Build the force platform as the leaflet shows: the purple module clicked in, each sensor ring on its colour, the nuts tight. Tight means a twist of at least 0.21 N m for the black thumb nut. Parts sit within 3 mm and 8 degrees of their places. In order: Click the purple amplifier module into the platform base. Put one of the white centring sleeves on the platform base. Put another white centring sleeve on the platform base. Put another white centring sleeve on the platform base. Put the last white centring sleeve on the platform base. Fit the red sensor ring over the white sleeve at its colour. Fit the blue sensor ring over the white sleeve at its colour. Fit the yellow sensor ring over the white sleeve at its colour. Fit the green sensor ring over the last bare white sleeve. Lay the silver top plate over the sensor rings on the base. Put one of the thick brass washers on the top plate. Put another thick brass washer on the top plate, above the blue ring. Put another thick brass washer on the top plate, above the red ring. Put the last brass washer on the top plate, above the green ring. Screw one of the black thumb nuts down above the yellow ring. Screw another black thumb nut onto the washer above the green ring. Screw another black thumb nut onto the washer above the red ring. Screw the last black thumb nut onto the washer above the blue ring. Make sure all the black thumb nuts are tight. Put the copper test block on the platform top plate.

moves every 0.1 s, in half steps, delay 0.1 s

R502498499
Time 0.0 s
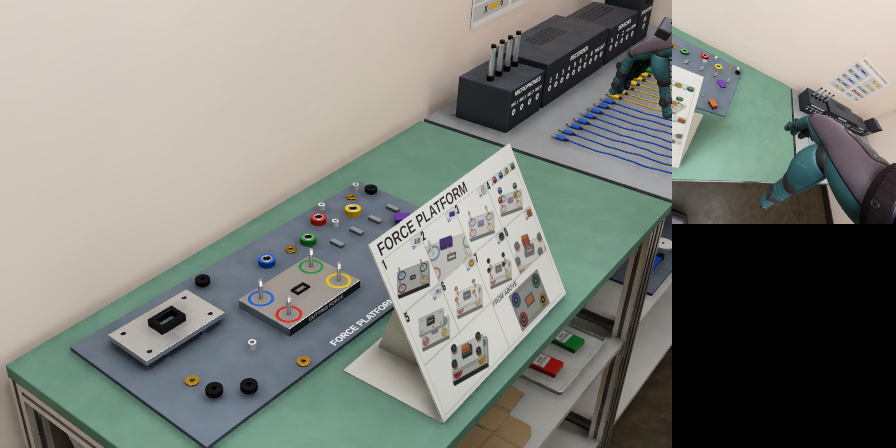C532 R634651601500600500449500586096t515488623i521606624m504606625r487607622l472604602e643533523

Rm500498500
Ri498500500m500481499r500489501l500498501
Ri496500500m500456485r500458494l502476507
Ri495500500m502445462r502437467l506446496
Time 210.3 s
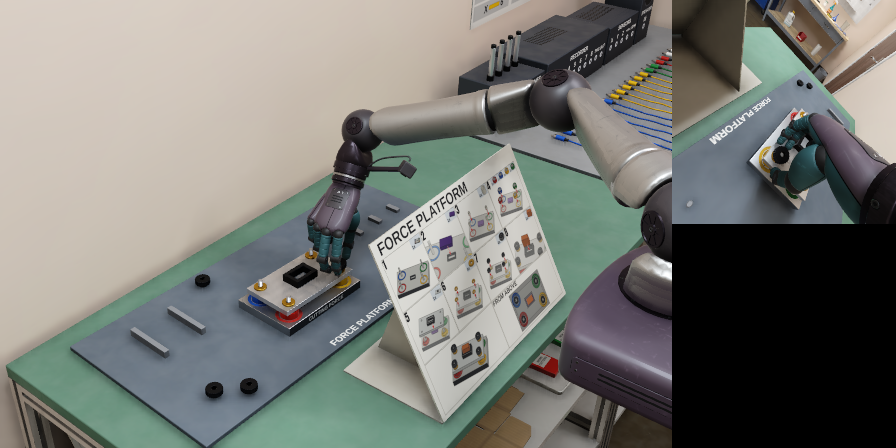C532 R503719572500600501463501407036t515521624i524572625m506572625r490540566l478539560e591639570

hold
hold
hold
hold
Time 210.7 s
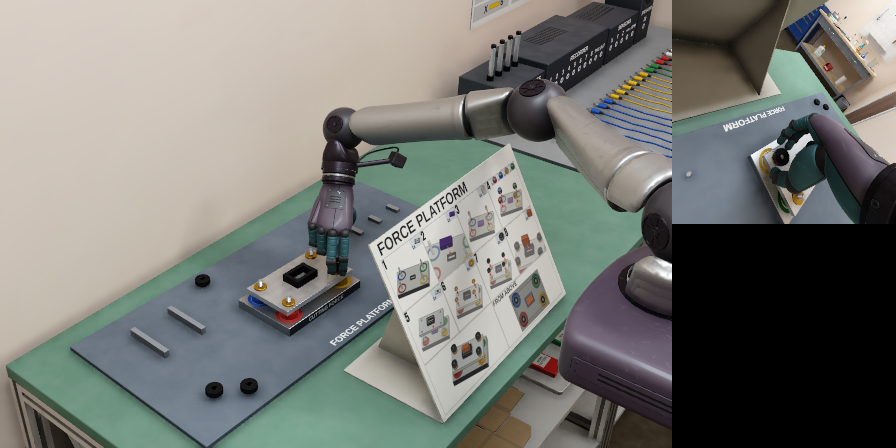C532 R503718572499600500485500401036t515521624i524572625m506572625r490540566l478539560e582642567

hold
hold
R497500496t500504500i500495500m500495500
R495500495
Ri500495500m500495500
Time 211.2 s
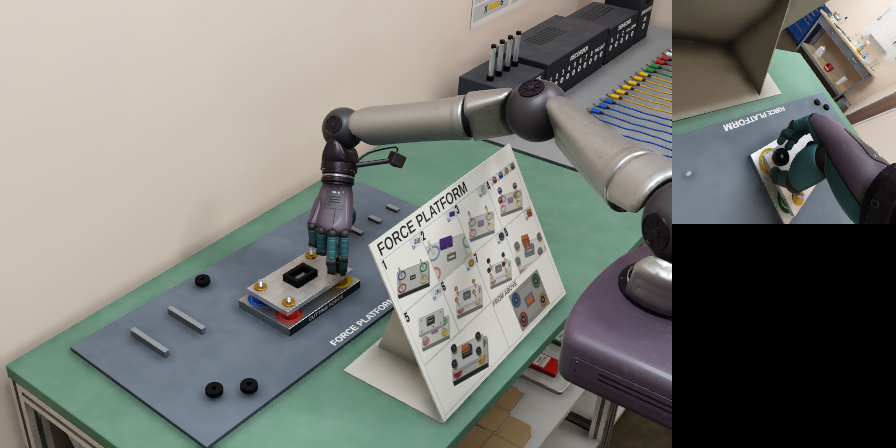C532 R503719572500600500486500401032t515523624i524570625m506570625r490540566l478539560e581642567

Rt500503500i500495500m500495500
Rt500503500i500495500m500495500
Rt500498500i500495500m500495500
Ri500495500m500495500
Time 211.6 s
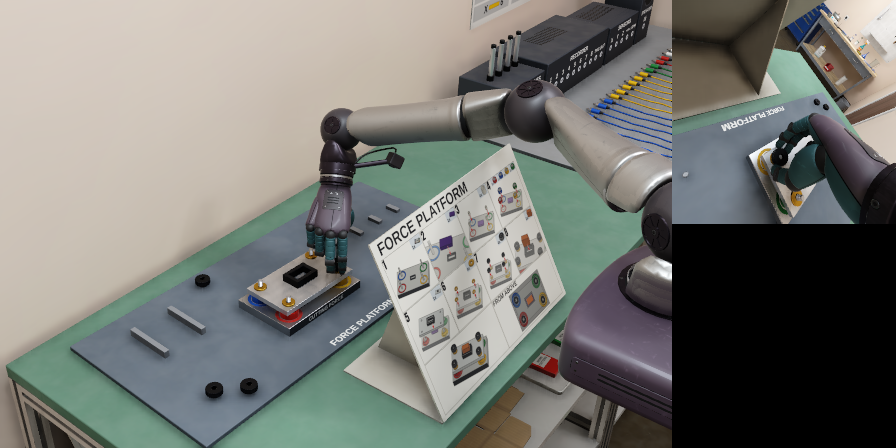C532 R502719571500600500486500401024t515525624i524564625m506564625r490540566l478539560e581642567

R502498500500504500500t501506499i499497499m500498499
R502500500500528500500t502519496i498493497m500493496r500500498l501500498
R502500502500556500500t503529491i497488495m500489494r500500497
R502498500500580500500t503528490i498486495m500487494l501500497
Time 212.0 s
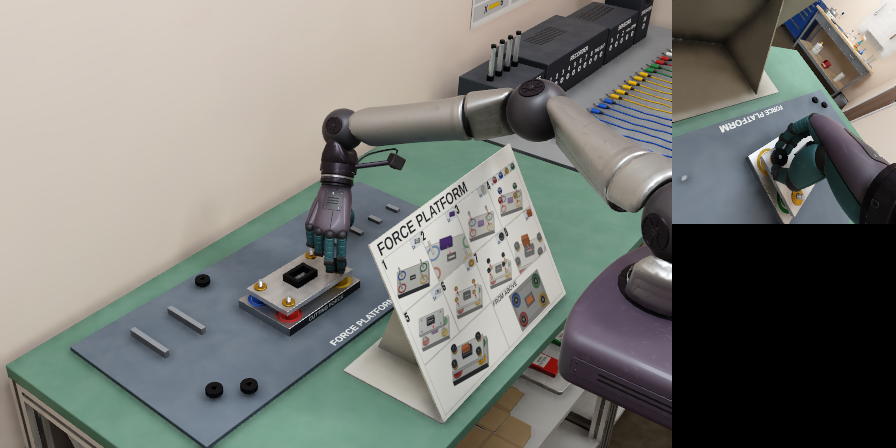C532 R502719571500600500479500402021t515527624i524563625m506562625r490540565l479539559e582642567

R502498500500590500500t504528490i498485495m499487494r500500497
R502498500498596500500m499486494r500500497l501500497
R502496500498596502500e579454513
R502498500500598502500r500500497l500500498
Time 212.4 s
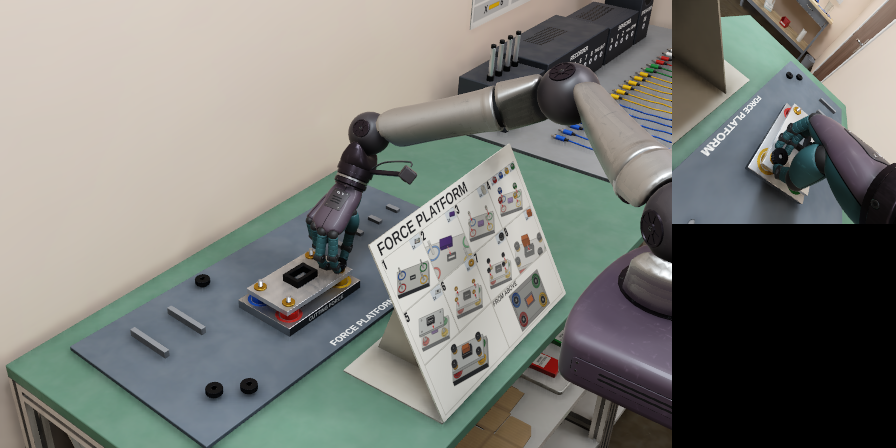C532 R502719571501600500436501423019t513528624i525562625m506561624r490540561l479539555e594636571

R502498500500596502500l500500498
R502498498500596502500
R502498498500596502500t507528490m499488495r500501498l500501498
R502498498500596502500
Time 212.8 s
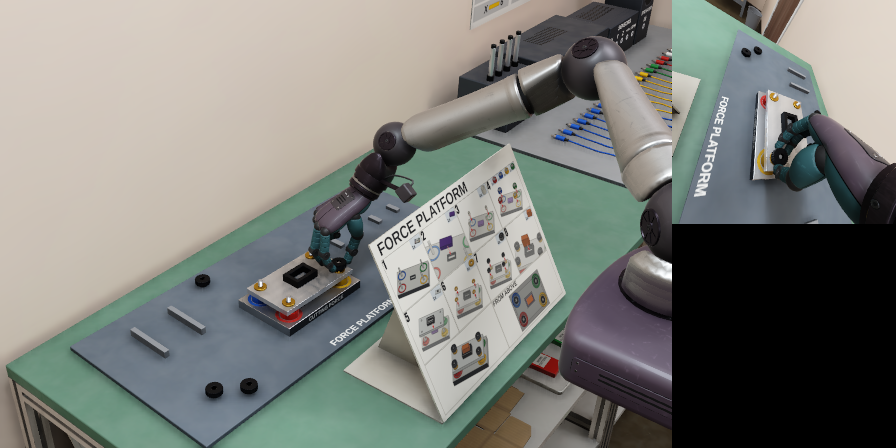C532 R502719572501600500406501466018t512528624i525562625m506561624r490540559l479539553e602625571

R502498498500596500500
R502500498500596500500t509528490r499501499l500501499
R502498500500596500500
R504498501502598500500
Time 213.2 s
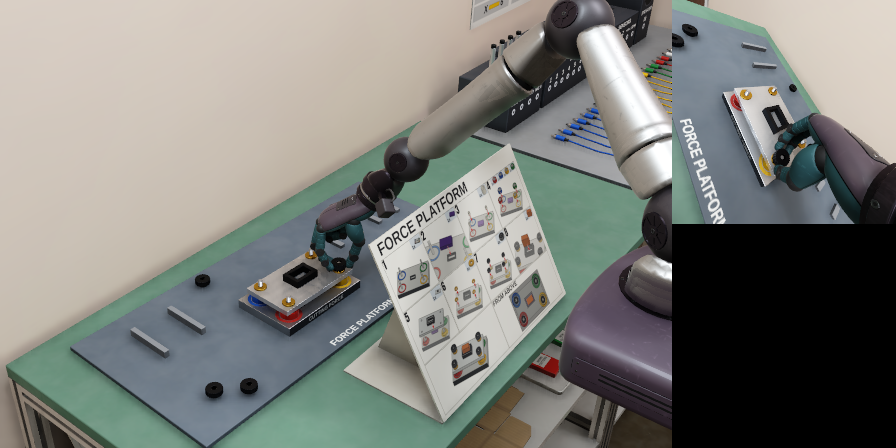C532 R502719571501600499401501517018t511528624i524560625m505562625r490541557l478541552e590604560

R504496501502596500500t511528490m501486494r500501499l500501499
R505496503504588499500
R505494503504576499500t512527490m500484493r500502499
R504494501504558499500
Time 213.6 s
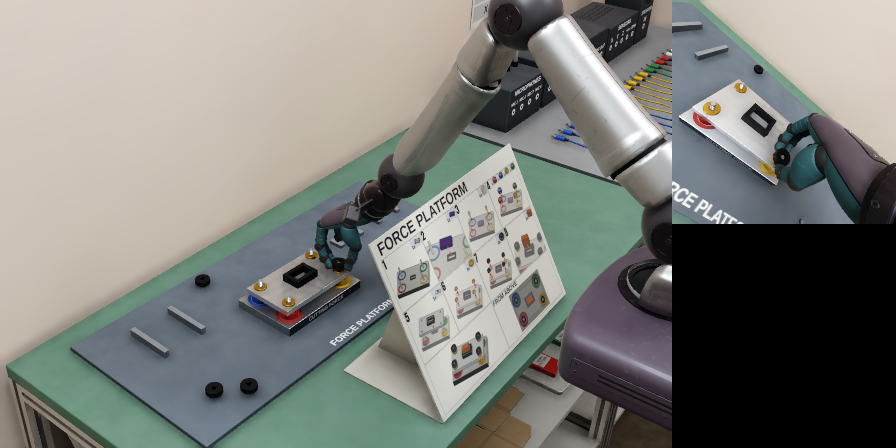C532 R502719571500600499421501562018t510529623i525560625m507564625r490542556l478542551e565591535

R504494501502540500500t513527490
R504496501502528500500
R504496501502522500500
R504498499500494500500t514528489m499483492
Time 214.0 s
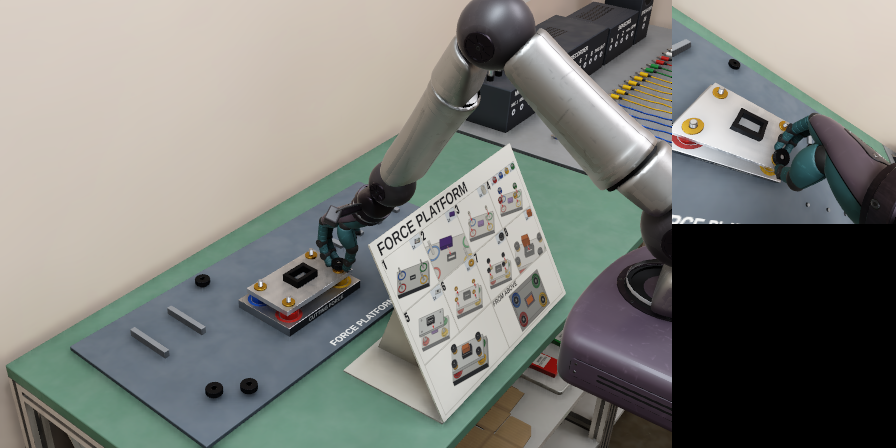C532 R502719571499600500437500577018t510529623i525560625m506564625r490543556l478542551e553592518

hold
R504498501
hold
Rt514528489
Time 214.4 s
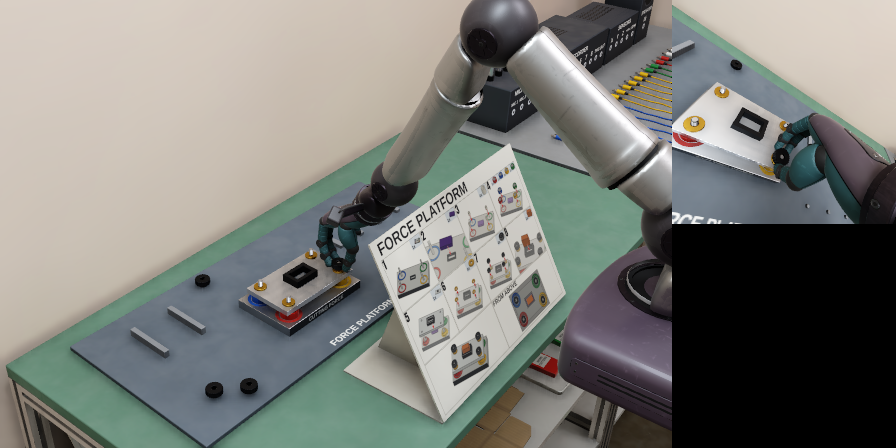C532 R502719571499600500434500575018t512529624i525560625m505563625r490543556l478542551e554591519

R502498500500500500500
hold
hold
Rt498521492i497488495m500482492
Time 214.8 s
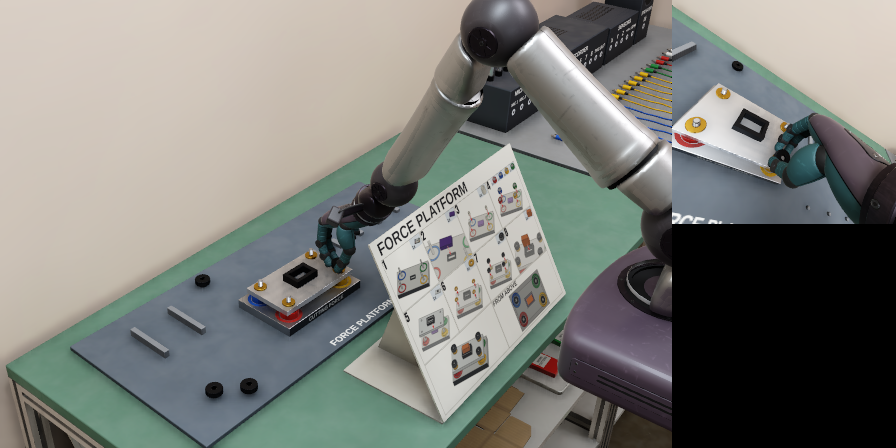C532 R502719571499600500433499575009t527536622i524558624m505563625r490543556l478542551e554591520

Rt491513495i498489496m500484493
Rt490508498
Ri498490496
Rt493506498i498491497m501486494
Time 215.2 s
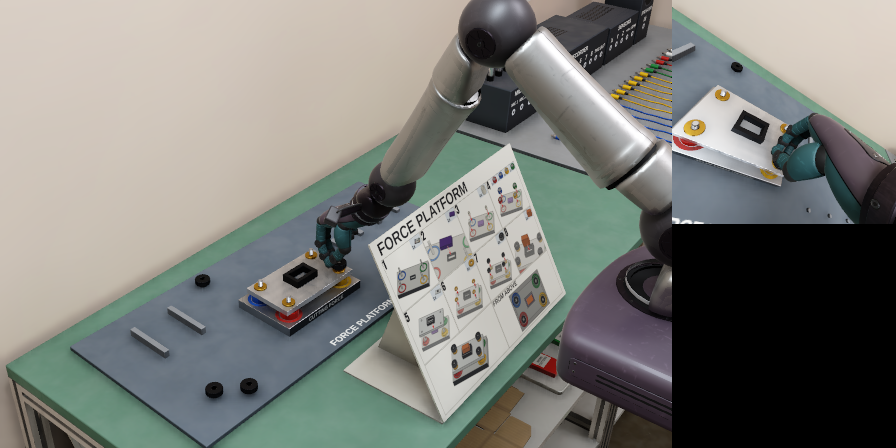C532 R501719571498600500434499575000t528549618i524555624m505560625r490543556l478542551e554591520

Rt493495501i499500499m501494496r500498502l501499503
Rt491479505i500512502m501506499r500498504
Rt490470506i501519502m500513500r500498509l500499505
Rt489467507i500518502m500514501l500499504
R514506498497500496500t486466506i500510501m500509501r500499505
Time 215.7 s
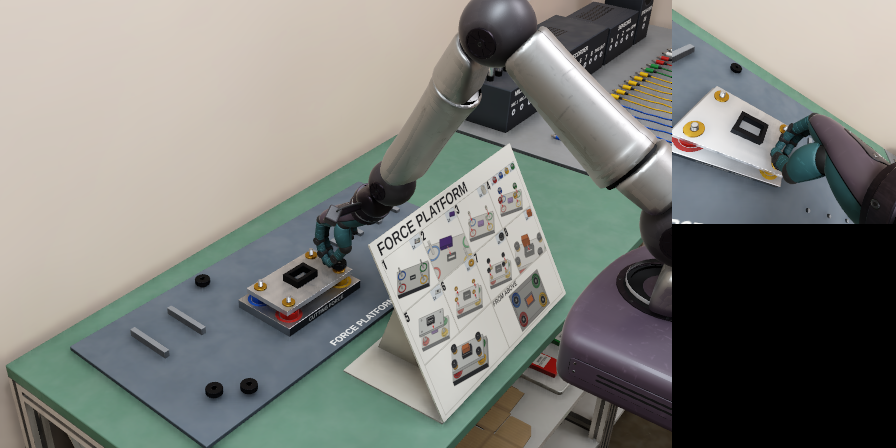C532 R501718572498600500434498575008t528543619i524566625m506566624r490541560l478541554e554591519

Rt487482501i500502500m500503500r500500502l500500502
Rt495499500l500500502
Rt500507500m500499500r500500501
Rt502508500i500499499
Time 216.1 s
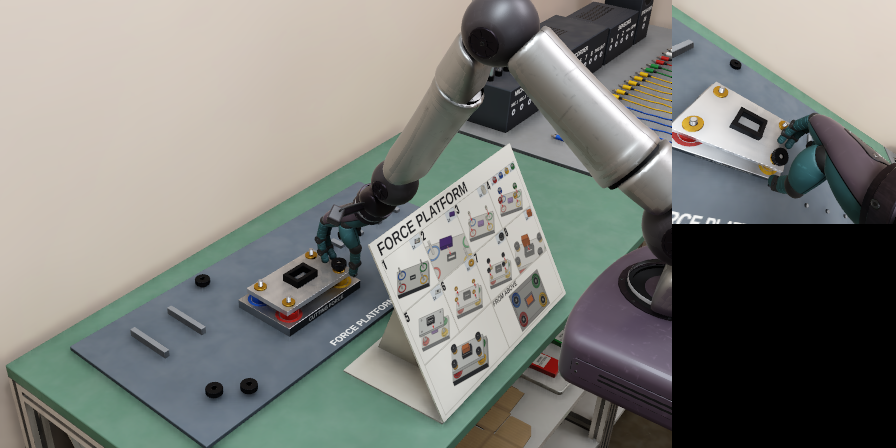C532 R503719572499600499434500575049t513511624i524575626m506575625r490540565l478540557e554591520

R500492500l501500501
R496474501500498500500
R478456501
R444450502500494500500l500499501
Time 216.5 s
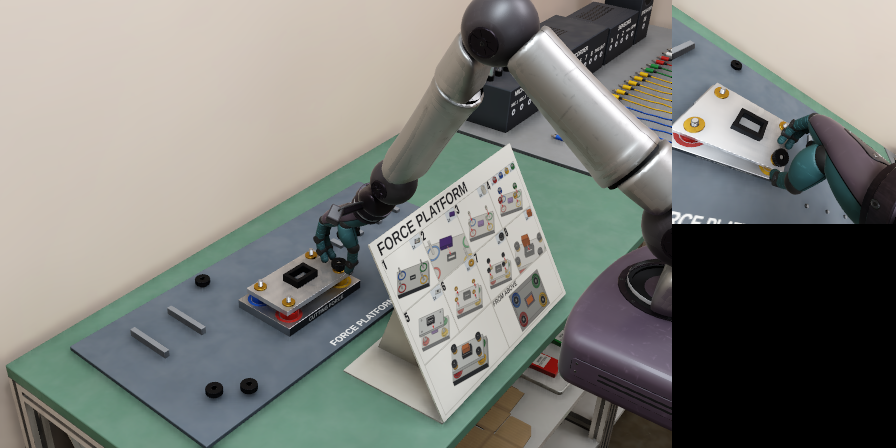C532 R502718571499600499434500575040t515519624i524574625m506574625r490540566l479540559e554591519

R405456501500492500500
R375472503500490500500
R357486502500488500500
R349492503502488500500
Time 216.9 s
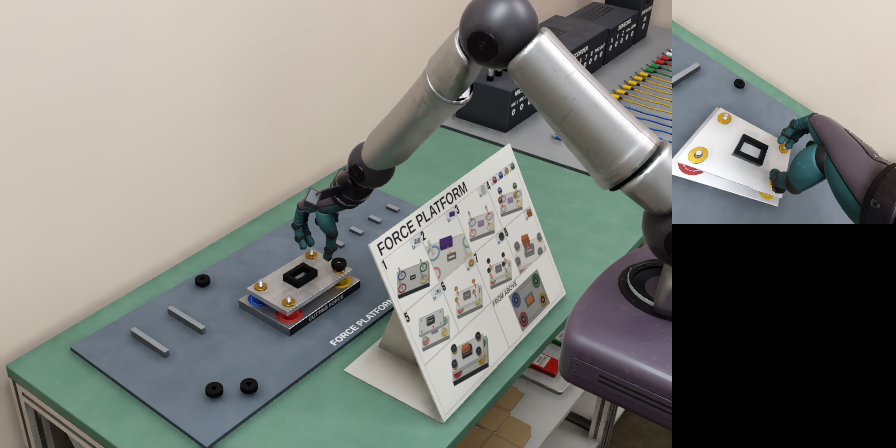C532 R490711572500600499431500573039t515519624i524574625m506574625r490540566l478539560e551591515

R345496501502488500500
R343496502502488500500
R345502501500488500500
R353512504500488500500
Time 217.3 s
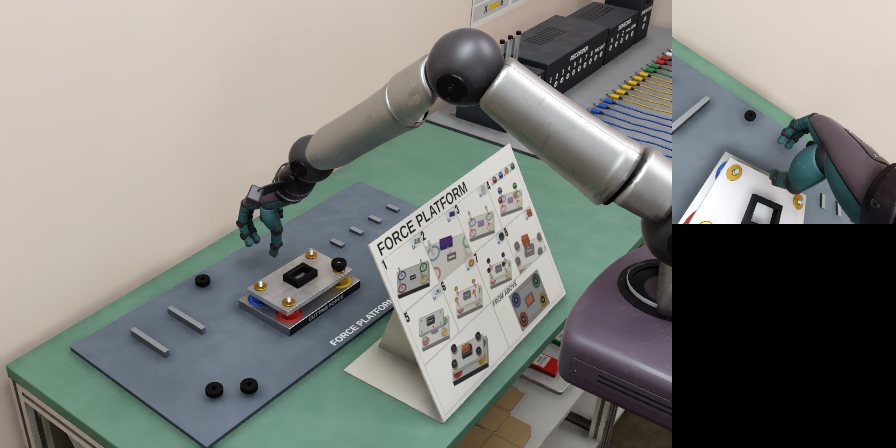C532 R465711572501600499427501568039t515519624i524574625m506574625r490540566l478539560e542604512

R371526504500488502500
R409542500500490502500
R445548500
R476536499500496502500
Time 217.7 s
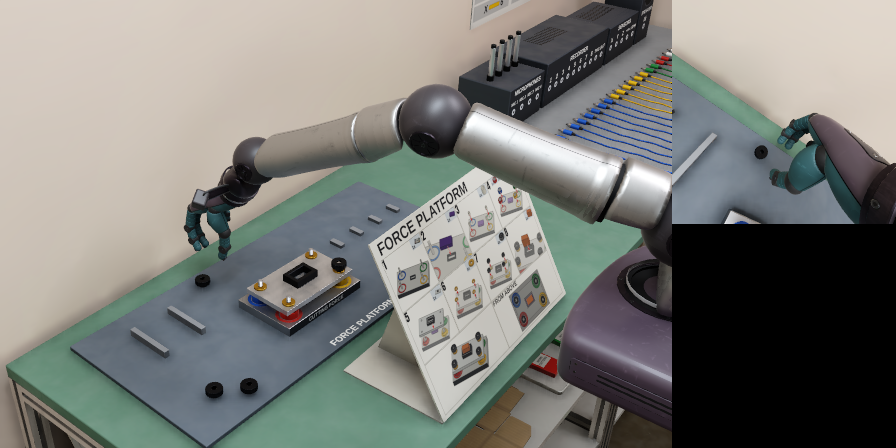C532 R444714573501600499422502563039t515519624i524574625m506574625r490540566l478539560e535625515

hold
hold
hold
hold
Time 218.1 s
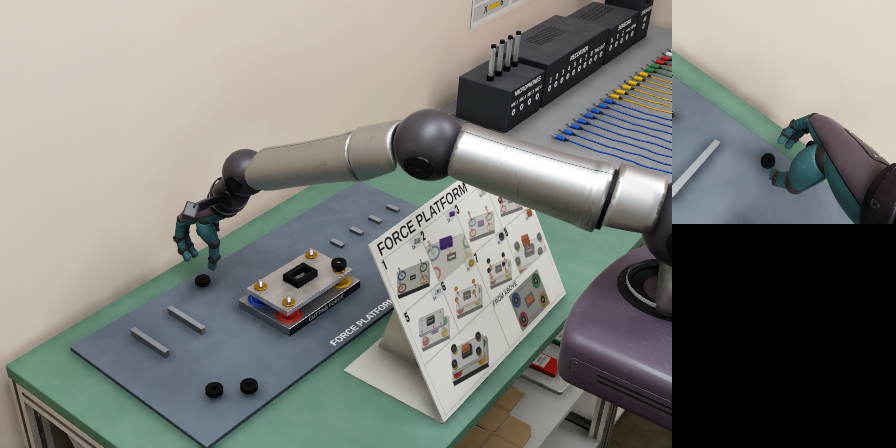C532 R440719573501600499421501562039t515519624i524574625m506574625r490540566l478539560e534632517

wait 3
R504498501
R505498503
hold
hold
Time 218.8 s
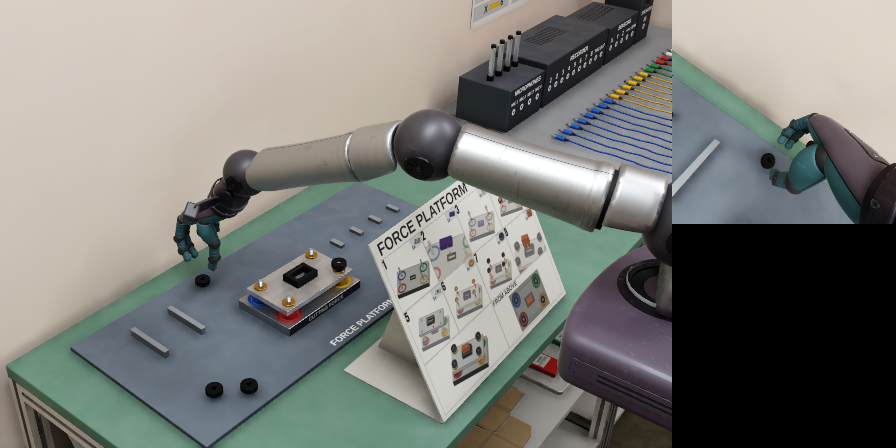C532 R440719573501600499421501562039t515519624i524574625m506574625r490540566l478539560e534632517

hold
R504516499
R504532499
R504548499
R502552500500500502500
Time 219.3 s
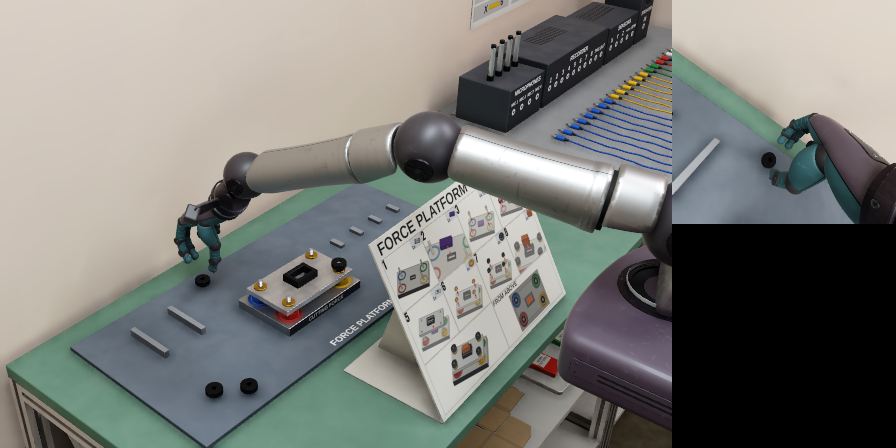C532 R440721573501600499421501562039t515519624i524574625m506574625r490540566l478539560e534634517

R504546499
R504534499
R502518500
hold
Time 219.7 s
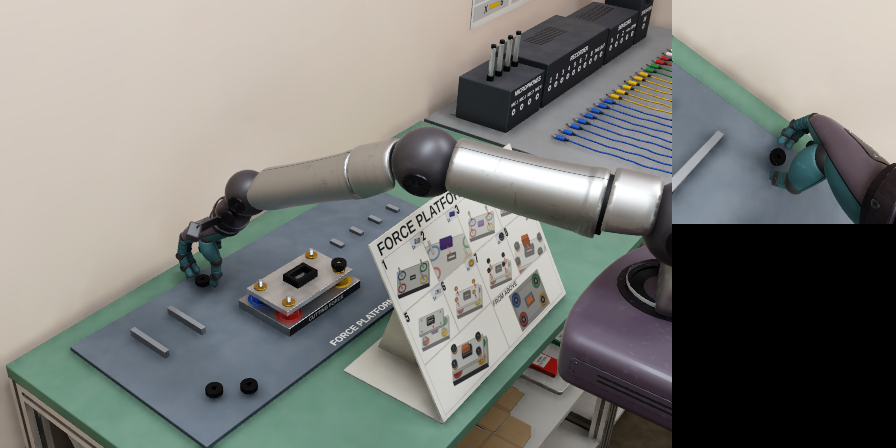C532 R440729573500600499421501562039t515519624i524574625m506574625r490540566l478539560e534640518

hold
R504500501
hold
hold
Rt500505500i500496500m500495500
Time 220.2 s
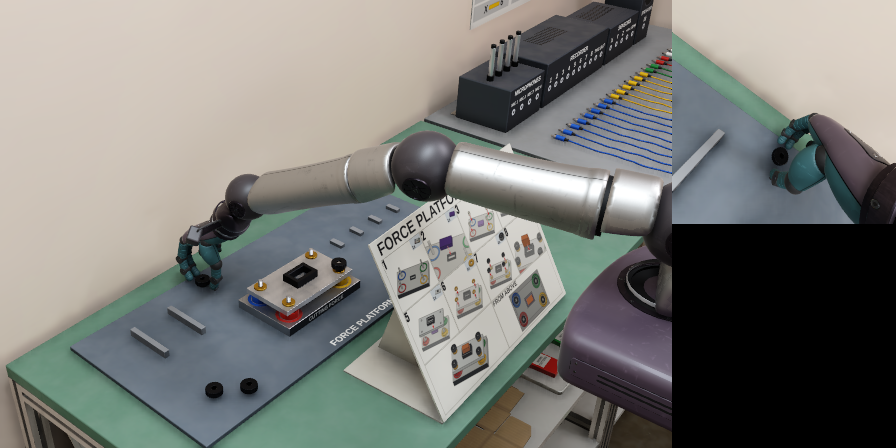C532 R440730573500600500421500562039t515519624i524574625m506574625r490540566l478539560e534641518

hold
Ri500496500m500495500
Rt500504500i500496500m500495500
Rt500504500i500496500m500495500
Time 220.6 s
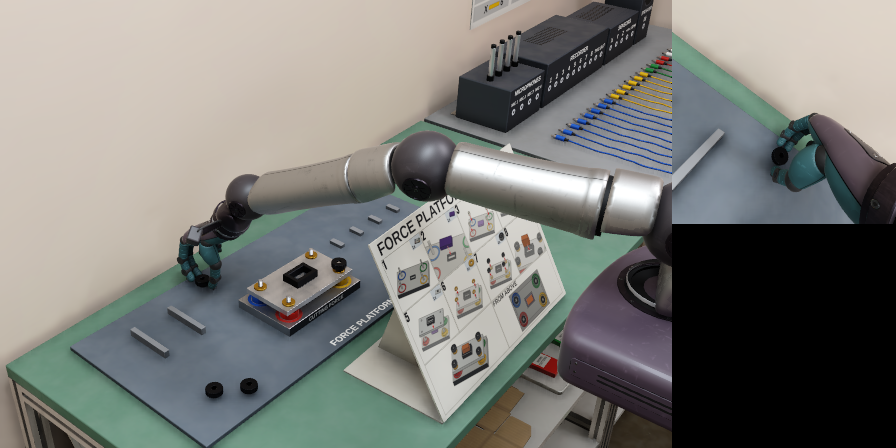C532 R440730573500600500421500562030t515524624i524569625m506568625r490540566l478539560e534641518

Rt500504500i500496500m500495500
Rt500504500i500496500m500495500
Rt500499500i500496500m500500499
Rt500503499i499500500m500498499
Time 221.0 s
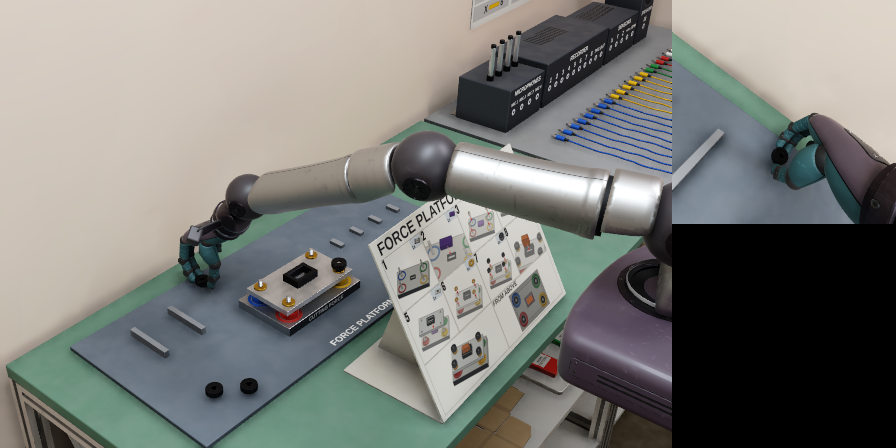C532 R440730573500600500421500562023t515527625i524566625m506564626r490540566l478539560e534641518

Rt501509498i499498499m500496498r500500498l501500498
Rt501514497i499496499m500493498r500500497
Rt501511498i500496499m500495499l501500497
Ri500495499r500500497l501500497
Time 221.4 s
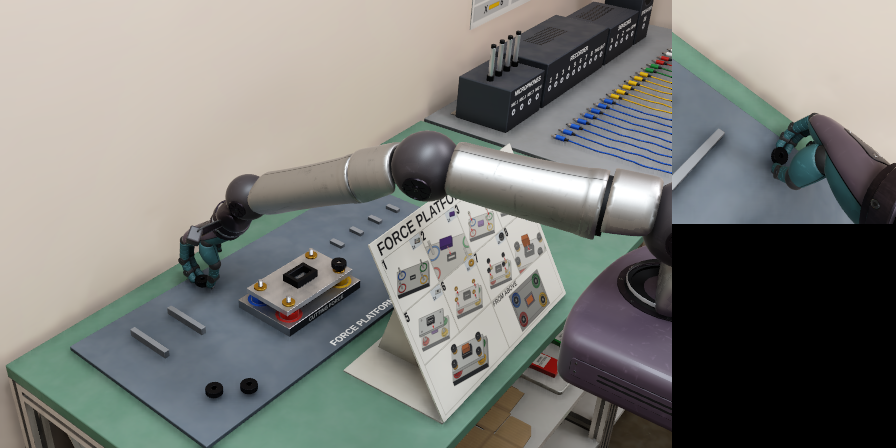C532 R440730573500600500421500562021t515528624i524565625m506563625r490540564l479539558e534641518

Rm500494498r500500497
R502484500t501510497r500500497l500500498
R502460500t501511497r500500497l500500498
R512426502500498500500l500500498
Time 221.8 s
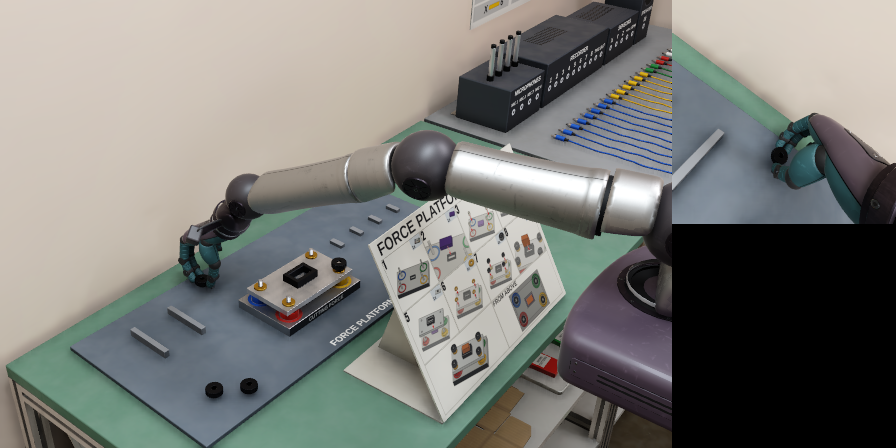C532 R440730573500600499421500562021t515528624i524565625m506563626r490540561l479539555e534641518

R529394504500494500500i499495498r500501497l500501498
R562390514500490500500i499494498l500501498
R604414522500488500500t501512497m500493497
R639448529500486500500t501513496r500501498l500501499
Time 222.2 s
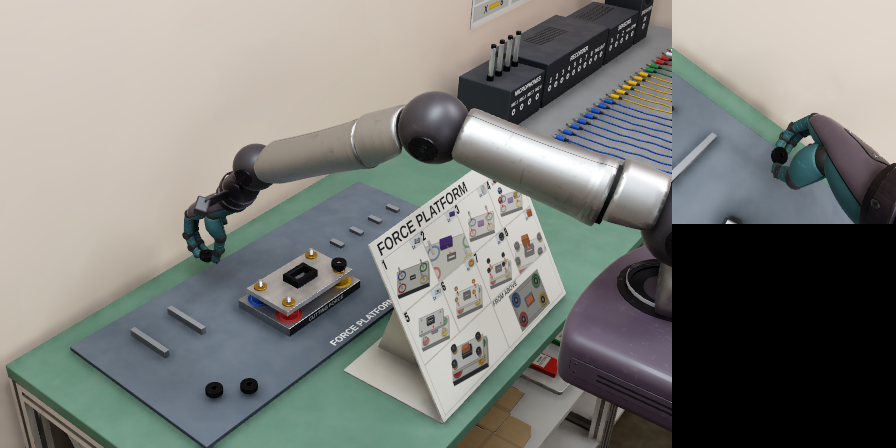C532 R443717574500600500420500560021t515528624i524565625m506563626r490541558l479540553e536626518

R660474530500486500500t501514496l500501499
R666488531500484500500i498494498r499501499
R666496529500484500500r499502499l500501499
R649500528500486500500
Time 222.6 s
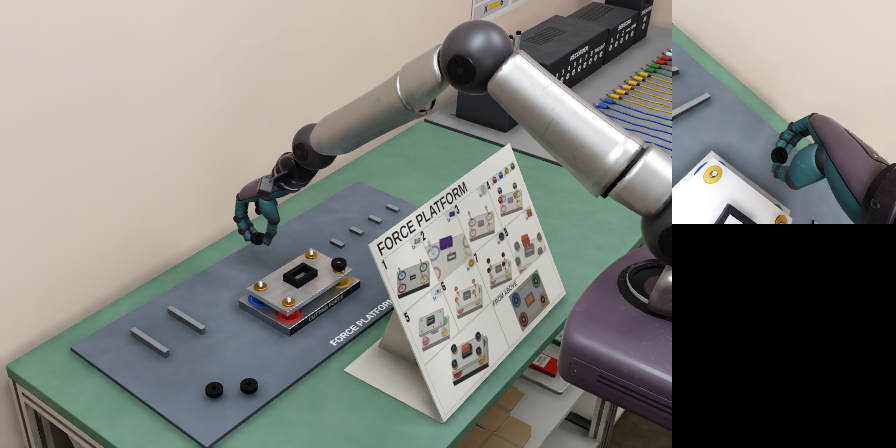C532 R469711580500600500415500553020t515529624i524565625m507563625r490542556l478541551e549604527

R622504521500488500500
R585506514
R549504507
hold
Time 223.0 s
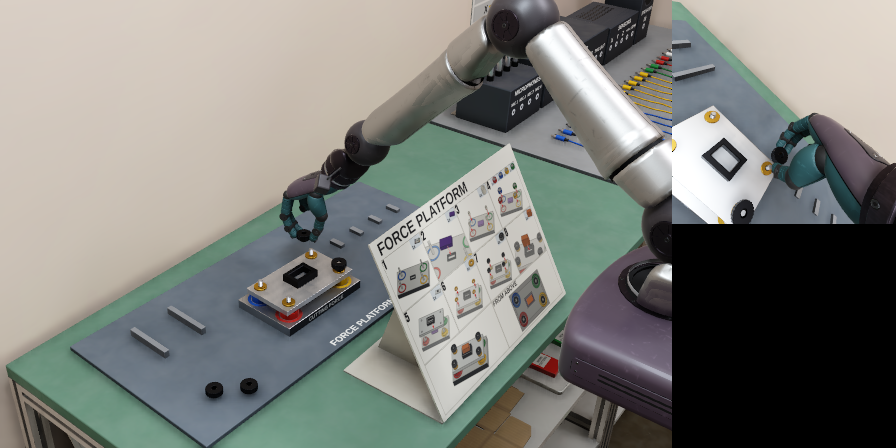C532 R487711583499600501412499548020t515529624i523565625m507563625r490543556l478542551e565596540

hold
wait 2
R504500499
R504504497
R505508495
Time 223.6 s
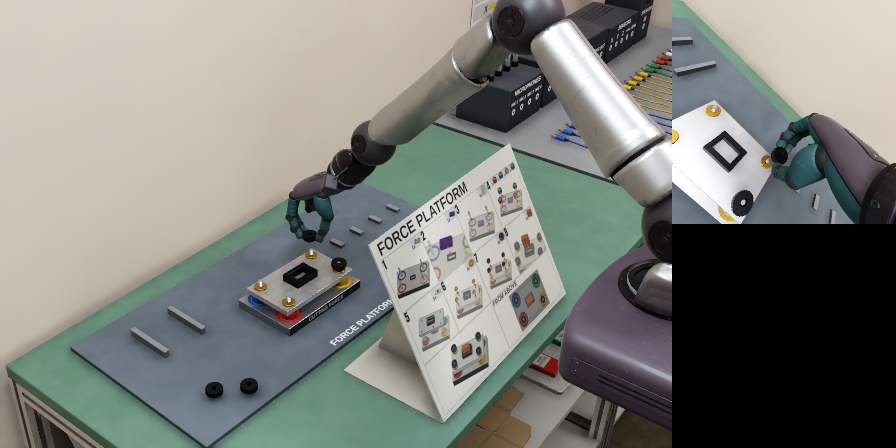C532 R489712584500600500412500547020t515529624i523565625m507563625r490543556l478542551e567596542

R507512495
R505512495
R506514497
R504512499
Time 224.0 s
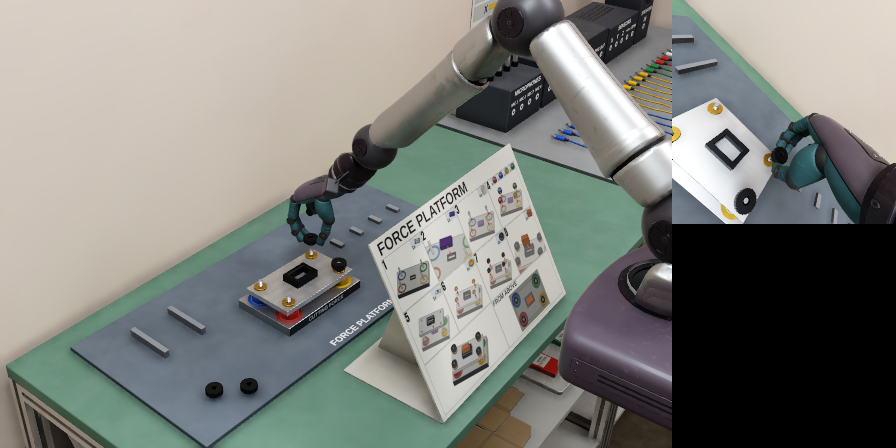C532 R490713583500600500412500547020t515529624i523565625m507563625r490543556l478542551e567596542

R502512500
R502512500
R502512500
R502512500
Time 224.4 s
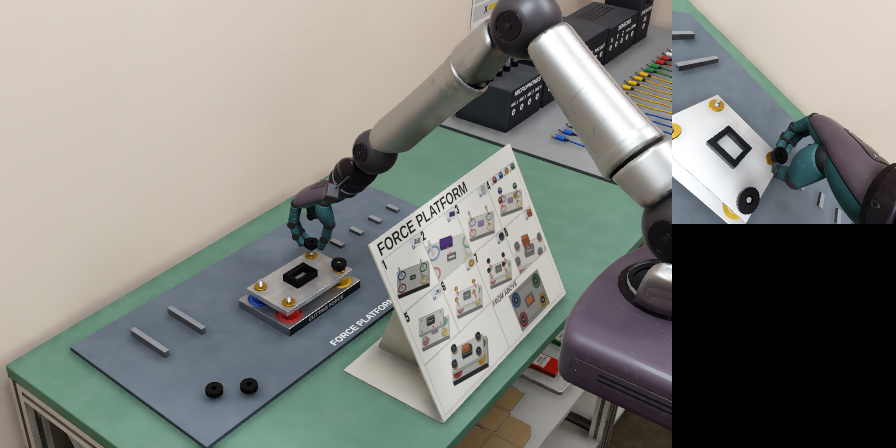C532 R490716583500600500412500548020t515529624i523565625m507563625r490543556l478542551e567598543

R502512500t500513496m499493497
hold
R502504500
hold
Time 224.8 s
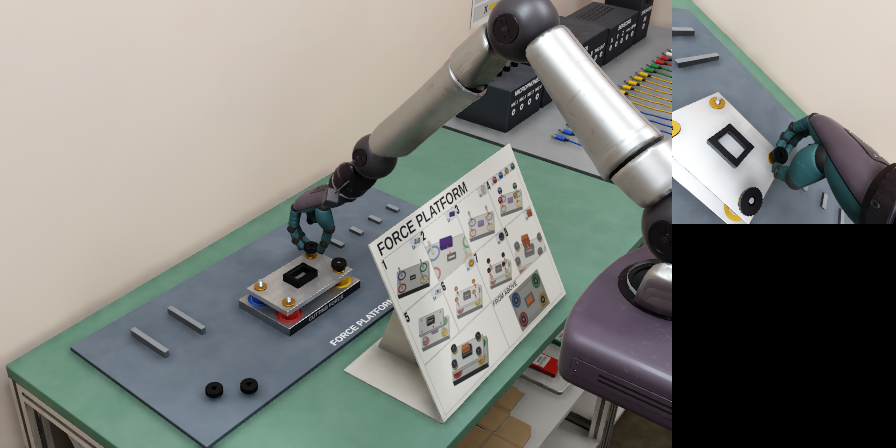C532 R490718583500600500412500548020t515529624i523565625m506563625r490543556l478542551e566599544

hold
R504502497500528498500
R504502497500556498500
R504502497500580498500
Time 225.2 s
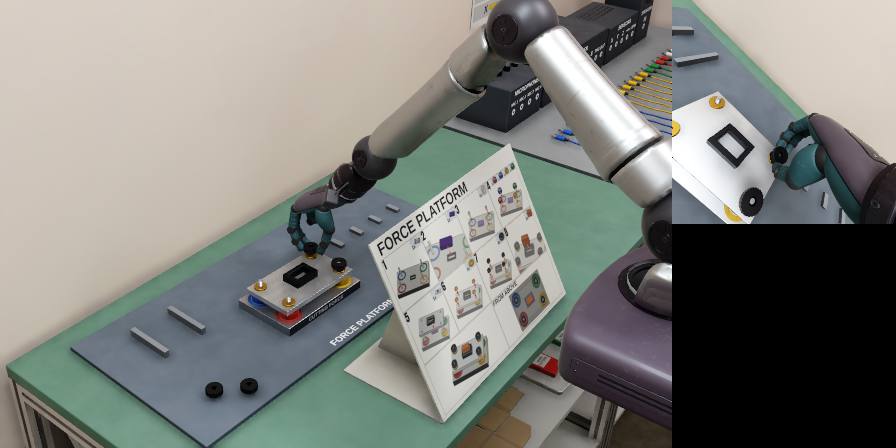C532 R490718583500600500412500548020t515529624i523565625m506563625r490543556l478542551e565599542

R504500497500592500500
R504498499502598500500e358572277
R502498500502606500500t500511497i500492498m500494498
R500494500504614499500
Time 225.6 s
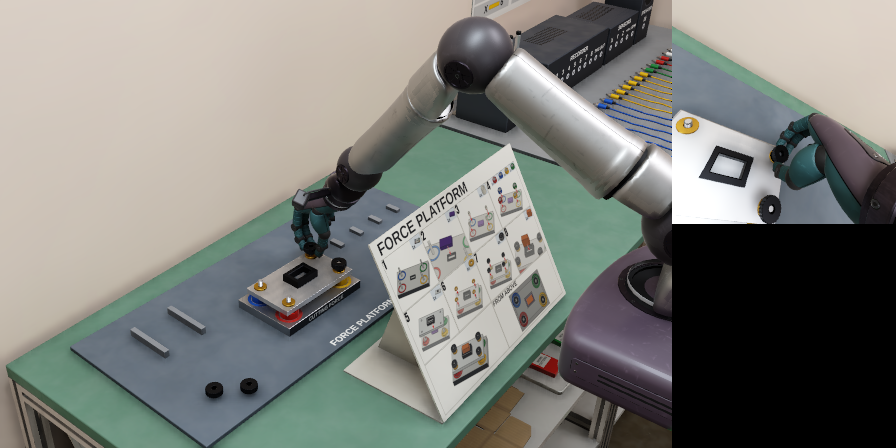C532 R491719583501600498444502583019t514530623i524566625m506562625r490543556l478542551e544602514

R498492498504622499500
R495492497506626499500
R497492496506628499500t503512497m500497499
R498494498504628497500
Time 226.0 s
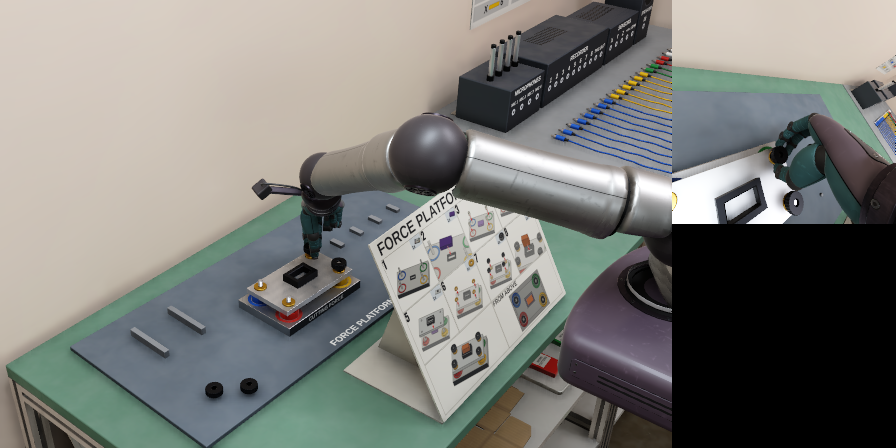C532 R491719583500600498504502600019t512529623i525564625m506561624r490543556l478542551e530624488

R500494498504602497500
R502494500504564497500t506513497i498494499
hold
hold
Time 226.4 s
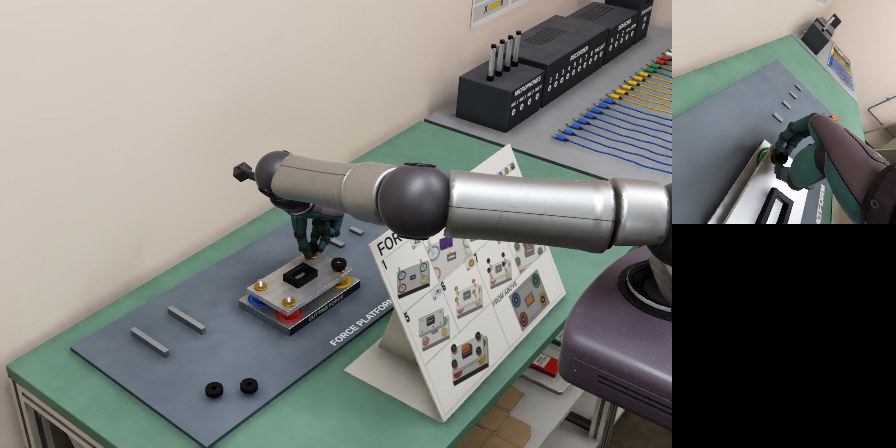C532 R490719582500600500558500582019t511529623i525564625m506562625r490543556l478542551e528639491

hold
Rt506512497i498492498m500495498
Rt506511497i499493498
R504496514t502505499i499497499m500498499
